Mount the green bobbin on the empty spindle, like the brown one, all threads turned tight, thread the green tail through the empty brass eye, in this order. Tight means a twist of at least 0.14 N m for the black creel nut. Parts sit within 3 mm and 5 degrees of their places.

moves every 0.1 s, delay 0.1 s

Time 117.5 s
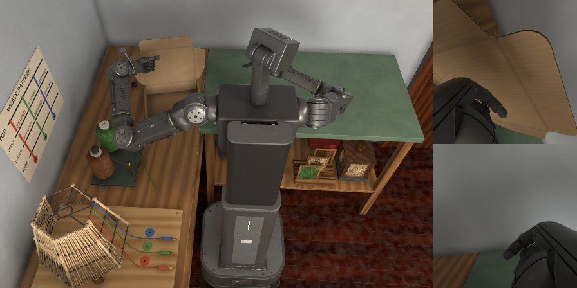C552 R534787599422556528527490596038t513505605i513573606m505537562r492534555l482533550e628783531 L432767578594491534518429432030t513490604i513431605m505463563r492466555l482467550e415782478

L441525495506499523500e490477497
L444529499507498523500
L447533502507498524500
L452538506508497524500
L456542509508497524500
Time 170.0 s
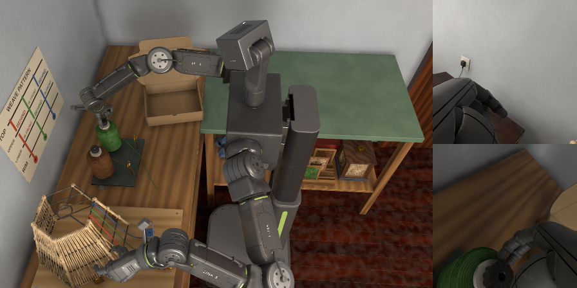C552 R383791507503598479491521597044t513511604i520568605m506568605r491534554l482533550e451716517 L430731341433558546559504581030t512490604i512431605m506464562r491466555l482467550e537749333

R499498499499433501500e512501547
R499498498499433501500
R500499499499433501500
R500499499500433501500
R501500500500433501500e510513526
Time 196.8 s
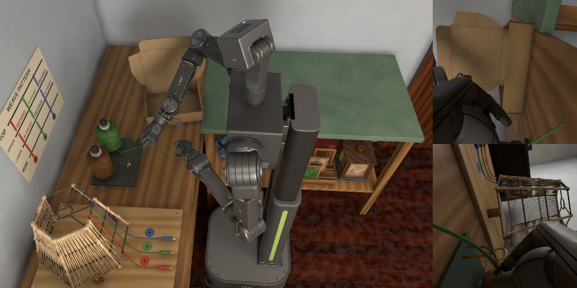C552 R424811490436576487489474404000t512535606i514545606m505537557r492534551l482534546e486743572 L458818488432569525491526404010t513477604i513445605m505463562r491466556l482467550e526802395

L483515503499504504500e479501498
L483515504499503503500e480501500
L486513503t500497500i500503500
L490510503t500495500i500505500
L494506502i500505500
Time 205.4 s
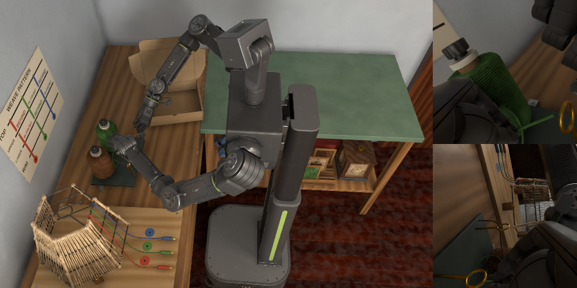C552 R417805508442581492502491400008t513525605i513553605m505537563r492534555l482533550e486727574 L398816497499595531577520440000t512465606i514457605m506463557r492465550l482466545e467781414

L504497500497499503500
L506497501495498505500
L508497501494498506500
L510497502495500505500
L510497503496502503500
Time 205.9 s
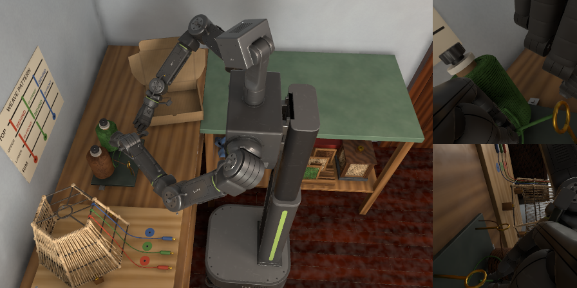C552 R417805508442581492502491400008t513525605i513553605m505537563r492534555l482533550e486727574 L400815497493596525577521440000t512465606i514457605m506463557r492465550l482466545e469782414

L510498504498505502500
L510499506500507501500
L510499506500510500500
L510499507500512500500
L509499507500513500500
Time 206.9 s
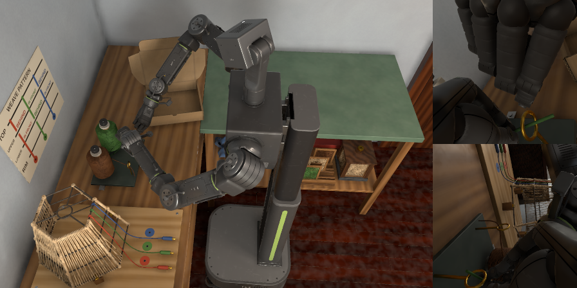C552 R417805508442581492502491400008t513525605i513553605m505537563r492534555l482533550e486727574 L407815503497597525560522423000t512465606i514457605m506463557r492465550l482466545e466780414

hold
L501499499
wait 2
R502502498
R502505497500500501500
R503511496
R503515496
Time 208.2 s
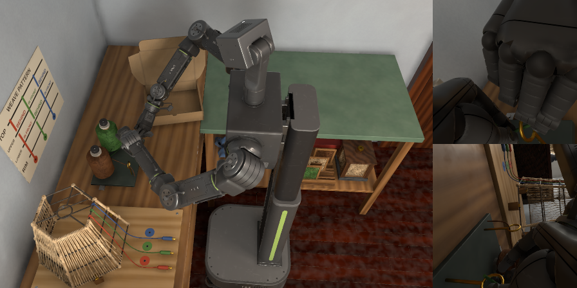C552 R417812507442581492502491400007t513525605i513553605m505537563r492534555l482533550e485735573 L407815503497597525559522423000t512465605i514457605m506463557r492465550l482466545e466780414

R499506498i501495500
Rt500505500i501495500
R500501499t500505500i500495500
R500500499t500505500i500495500
Rt500506500i501495499
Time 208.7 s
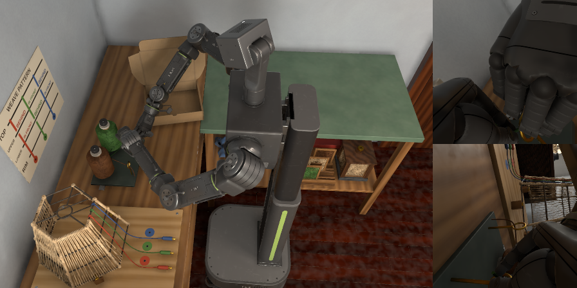C552 R416815507442581492502491400000t513532605i514546606m505537563r492534555l482533550e485737572 L407815503497597525559522423000t512465605i514457605m506463557r492465550l482466545e466780414

Rt500507499i501494498
Rt500508499i501494498
Rt499505499i500496499
Rt500508497i501491497m500500498r500500499l501500499
Rt501510497i502489497m500500497r500500497l501500498
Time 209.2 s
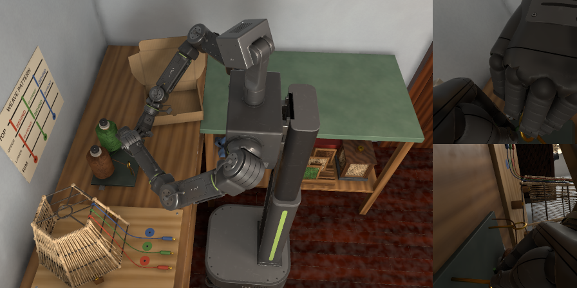C552 R416815507442581492502491400000t513535606i513547606m505537563r492534555l482533550e485737572 L407815503497597525559522423000t512465605i514457605m506463557r492465550l482466545e466780414

hold
Rt500510497m500500497l500500498
Rt500511497i501490497r500500498
Rm500500497l500501498 Lt501493498i501507498
Rr500501498 Lt501501499i500499499m500500502r500500502l500500501
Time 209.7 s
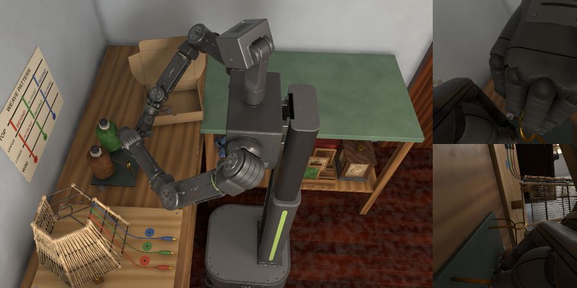C552 R416815507441581492502491400000t513535606i513546606m505537558r492534551l482533547e485737572 L407815503497597525559522423000t512465605i514457605m506463557r492465550l482466545e466780414

Lt501510499i499490500m500500505r500502503
Lt501512499i499486500r500501503l501502503
Lt501511499i499486499m500500503r500501503
Lt500506500i499493500l501501502
Lt500502500l500500501
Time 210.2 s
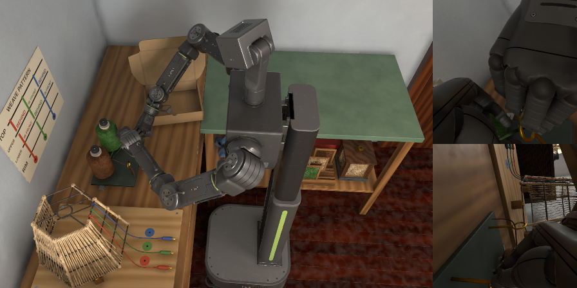C552 R416815507441581492502491400000t513535606i513546606m505537557r492535550l482534546e485737572 L407815503497597525559522423012t513478605i513443605m506463562r492467555l483468549e466780414

hold
Ll500500501
hold
L501498499
L501496498l500499501
L501492497
R502499499 L502488496
R504499499 L503481494
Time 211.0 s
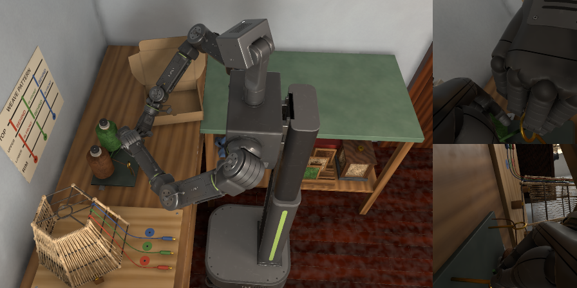C552 R416815507441581492502491400000t513535606i513546606m505537557r492535550l482534546e485737572 L407814502497597525559522423012t513478605i512443606m506463562r492467555l482467550e466779413

R507499500 L504475490
R511499500 L506467486
R515500501 L508461482
R519500502 L510458477
R523501503 L511458473
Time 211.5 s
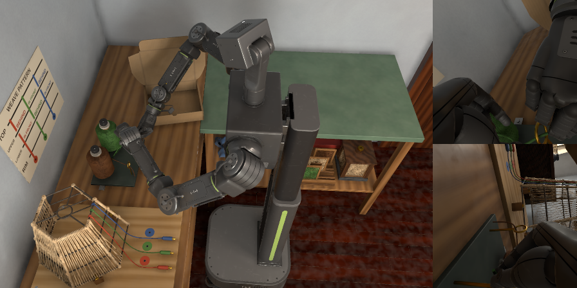C552 R419815507441581492502491400000t513535606i513546606m505537557r492535550l482534546e488736574 L408802498497597525560522423012t513478605i512443606m506463562r492467555l482467550e465779407

R526502504 L511461467t500505500i500496500e492491468
R529504505499499500500 L511466461t500510500i500490500e490486460
R532507506 L510471456t500513500i500487500e493486455
R535509507498498500500 L510475452
R536511507 L508478452
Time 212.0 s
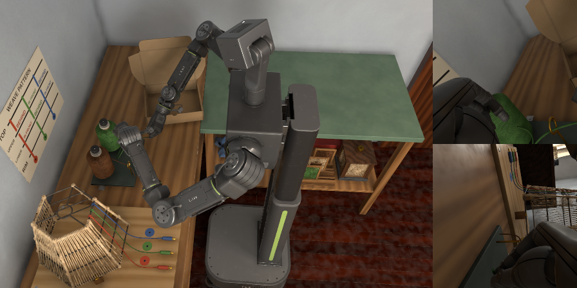C552 R431817509441580491502490401000t513535606i513546606m505537557r492535550l482534546e497738579 L413787483497597525560522423028t513489605i512432606m506463562r492467555l482467550e463775391

R537512508498498500500 L508482455
R538513508498498500500 L506486463
R538513509497498500500 L505490472
R538513509497498500500 L503493482
R538513509497498500500 L502496490
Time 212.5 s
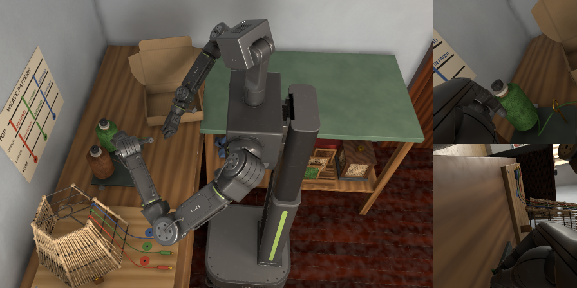C552 R446822513442580486505487401000t513535606i513546606m505537557r492535550l482534546e512744582 L415781467497597525559522423033t513492605i512429606m506463562r492467555l482467550e465773378

R537512508498498500500
R534512507498498500500
R530510506t500508497i501491497
R524508505499499500500t500499499i500499499m500500502r500500502l500500501
R517504503t500490499i499509500m500500505r500499504l500499503
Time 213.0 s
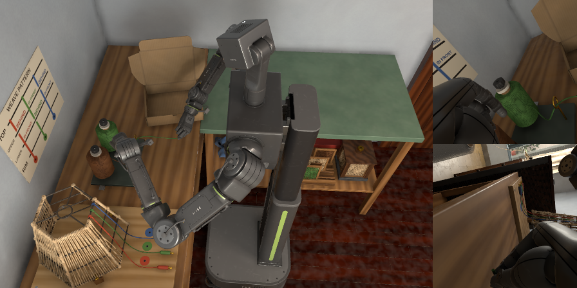C552 R459827516442580483507484402000t513535606i513546606m505537556r492535550l482534546e521745583 L415780466497597525559522423033t513492605i512429606m506463562r492467555l482467550e465772378

R511500502t500488499i499513500l500499503
R507493501t500488498i499513498m500500504r500499503l500499503
R507485501t500493499i500507499
R509474503i500502500
R511464507
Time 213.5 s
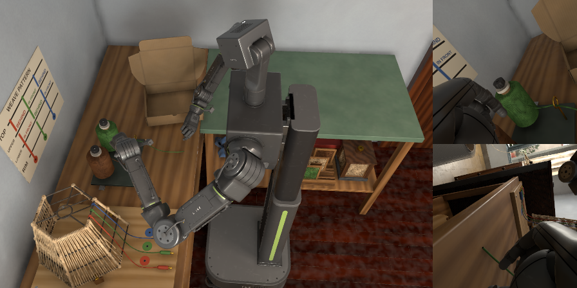C552 R464825517442580482508484402014t513521604i513558605m506537563r492534555l482532550e525741584 L415780466497597525559522423033t513492605i512429606m506463562r492467555l482467550e465772378

R512456511499500500500t500495500i500505500
R513449514t500489500i500511500
R512448516t500489500i500512500
R511451516t500492500
R509459514
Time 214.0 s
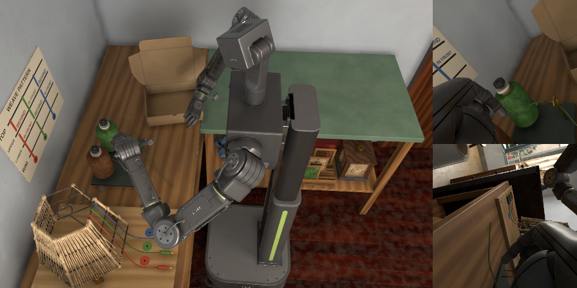C552 R468806523442580482508483402030t513510604i513569605m505537563r492534555l482532550e532720586 L415780466497597525559522423033t513492605i512429606m506463562r492467555l482467550e465772378

R507469510
R505480506
hold
R502496501
hold
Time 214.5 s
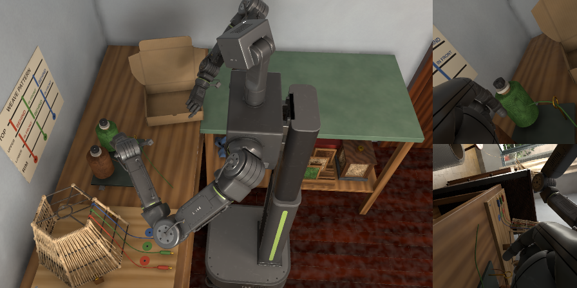C552 R471796526442580481508483402033t513508604i513571605m505537563r492534555l482532550e536711584 L415780466497597525559522423033t513492605i512429606m506463562r492467555l482467550e465772378

hold
R501499499
hold
hold
hold
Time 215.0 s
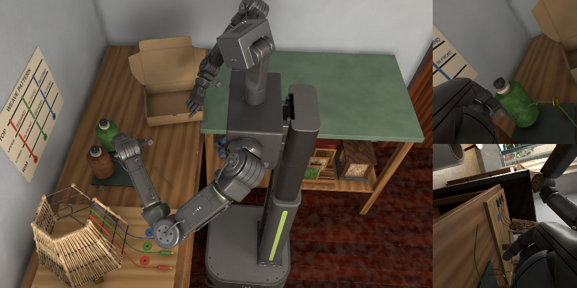C552 R471796526442580481508483402033t513508604i513571605m505537563r492534555l482532550e536711584 L415780466497597525559522423033t513492605i512429606m506463562r492467555l482467550e465772378

hold
hold
hold
hold
hold
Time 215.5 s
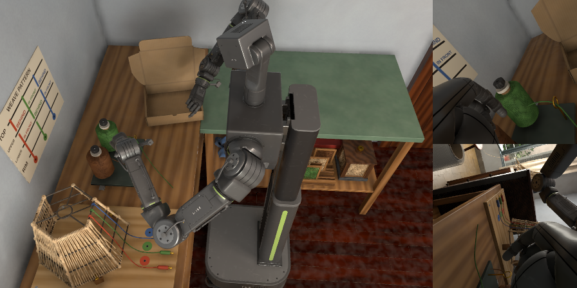C552 R471796526442580481508483402033t513508604i513571605m505537563r492534555l482532550e536711584 L415780466497597525559522423033t513492605i512429606m506463562r492467555l482467550e465772378

done
